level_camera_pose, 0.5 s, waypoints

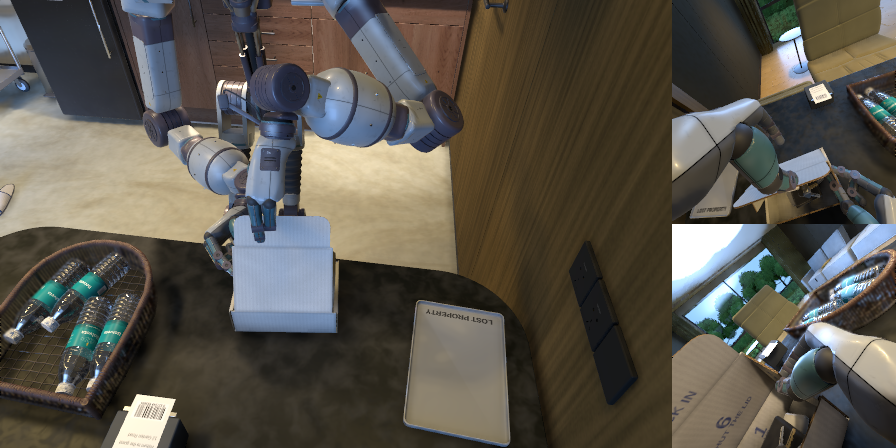R -223 800 682, 42 21 -88, -90 0 -43, 0, tips 22 48 153, 25 69 155, 9 56 79. L -145 624 653, -14 99 8, -5 -9 99, 35, tips 21 -20 153, 21 -96 154, 9 -55 93. Base. Camera 910, 0 70 72, 100 0 0
R444700421542521412410500457000t500500500i500500500m500500500 L464656413486599508495491599035t500500500i500500500m500500500 B500500500

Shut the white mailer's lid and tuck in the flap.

R445701421543521412410500456000t503517494i502486495 L454657411493599512502488599034
